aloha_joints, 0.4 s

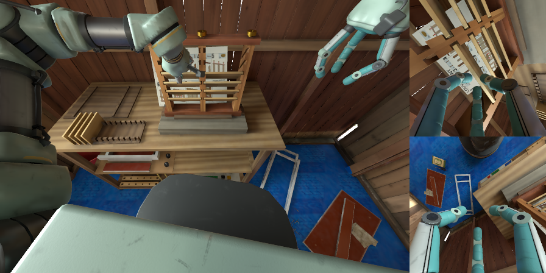R joints 131 40 -107 86 -106 129 143, 486 -260 385, 0 -1 -100, 82 58 -1, 49, tips 0 -33 147, 28 16 147, -28 16 147. L joints 112 37 -99 114 -149 103 -124, 598 189 293, 69 14 -71, -70 -12 -70, 19, tips 0 14 148, 16 -11 147, -16 -11 147. Torso joints 294. Base. Camera 100 12 561, 60 10 -80, 16 -99 0
[1.954, 0.654, -1.734, 1.986, -2.608, 1.795, -2.167, 0.14, 0.000, 0.014, 0.148, 0.016, -0.011, 0.147, -0.016, -0.011, 0.147, 2.291, 0.692, -1.874, 1.496, -1.852, 2.246, 2.495, 0.34, 0.000, -0.033, 0.147, 0.028, 0.016, 0.147, -0.028, 0.016, 0.147, 0.294, 0.000, 0.000, 0.000]

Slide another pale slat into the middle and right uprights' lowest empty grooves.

[1.939, 0.867, -1.667, 2.102, -2.543, 1.829, -2.139, 0.18, 0.000, 0.020, 0.147, 0.018, -0.011, 0.147, -0.018, -0.011, 0.147, 2.291, 0.691, -1.874, 1.494, -1.852, 2.246, 2.494, 0.34, 0.000, -0.033, 0.147, 0.029, 0.015, 0.147, -0.028, 0.015, 0.147, 0.294, 0.000, 0.000, 0.000]
